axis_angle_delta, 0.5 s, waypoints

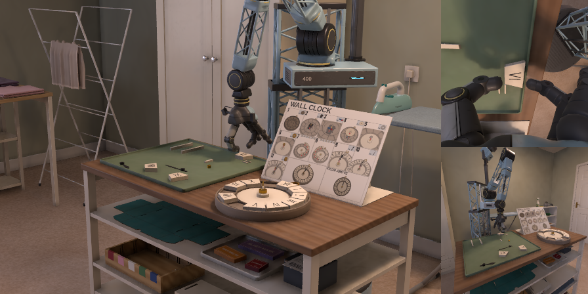R 299 -327 44, -2 4 -100, -64 77 4, 44, tips 0 -35 158, 30 124 157, 0 33 160, -30 123 159. Base. Camera 2711 -592 708, -96 7 -26, 7 100 0

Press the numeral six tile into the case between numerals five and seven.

position: -0.1 0.2 -1.4; rotation: 0.02 0.04 1.00 0.5; thumb: 0.0 0.0 0.0; index: 0.0 0.0 0.0; middle: 0.0 -0.1 -0.1; ring: 0.0 0.3 -0.2
base: 0.0 0.0 0.0
